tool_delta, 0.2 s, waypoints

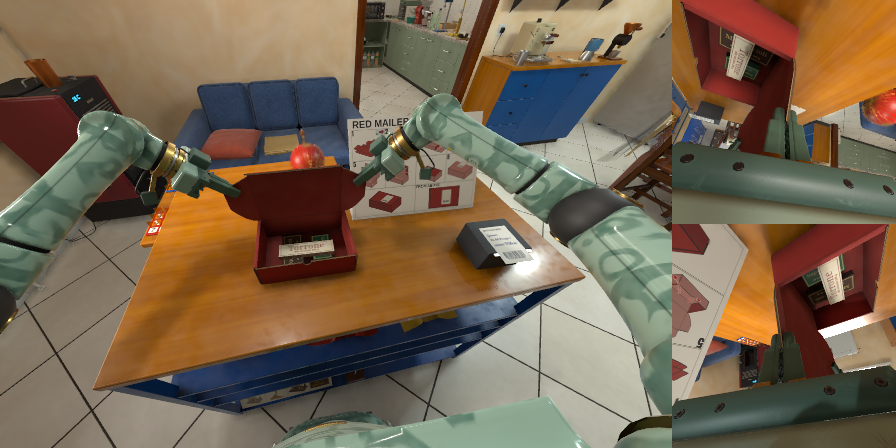R 59 339 472, -64 76 12, -17 0 -98, 2. L -244 338 424, 59 76 28, -44 1 90, 2. Base. Head -9 47. Camera 531, 0 73 68, 100 0 0

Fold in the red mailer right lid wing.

R502508502516499517498 L502488502480500478498 B500500500
